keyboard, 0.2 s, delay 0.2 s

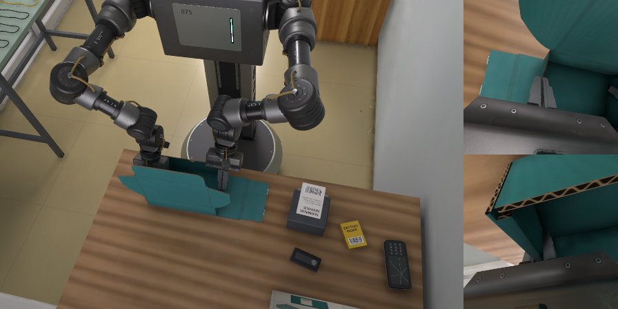R -335 1211 616, -10 88 -47, 98 0 -21, 10. L -86 1143 587, -13 87 -47, -98 -3 21, 3. Base. Camera 1239, -4 85 52, 100 5 0

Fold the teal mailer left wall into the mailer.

R> x2 L> d23 r6 s10 i5 e1 j5 x3
